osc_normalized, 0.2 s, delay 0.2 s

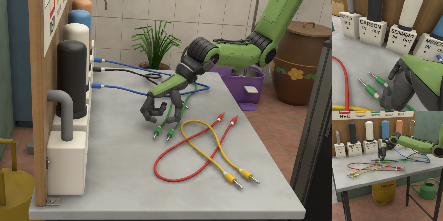R 563 -253 796, 23 26 -94, 75 -66 0, 13, tips 17 28 107, 17 67 108, 6 43 74, -10 40 66. Base. Camera 1357 443 1317, -69 -59 -41, -68 73 9

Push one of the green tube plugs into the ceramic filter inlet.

[0.002, 0.003, -0.036, 0.000, 0.000, 0.000, 0.74, 0.000, 0.000, 0.000, 0.000, 0.000, 0.000, 0.000, 0.000, 0.000, 0.000, 0.000, 0.000, 0.000, 0.000, 0.000]
